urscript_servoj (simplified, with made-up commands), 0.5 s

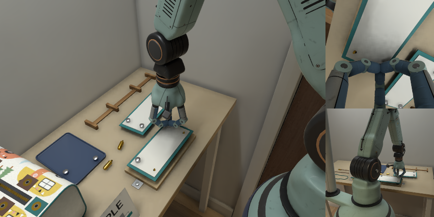R joints 4 24 127 1 21 -15, 363 -25 43, 0 0 -100, 98 18 0, 0, tips 0 -7 133, 7 4 133, -7 4 133. Torso joints 279. Base. Camera 12 346 540, 54 -54 -65, -72 -69 -3
servoj([0.0658, 0.4202, 2.2184, 0.0247, 0.3722, -0.2675])
rq_move(255)
set_thumb([0.000, -0.007, 0.133])
set_index([0.007, 0.004, 0.133])
set_middle([-0.007, 0.004, 0.133])
set_torso([0.279])
set_base([0.000, 0.000, 0.0000])

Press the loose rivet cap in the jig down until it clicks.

servoj([0.0655, 0.4700, 2.2089, 0.0272, 0.3340, -0.2701])
rq_move(233)
set_thumb([0.000, 0.011, 0.120])
set_index([-0.014, -0.008, 0.113])
set_middle([0.014, -0.009, 0.113])
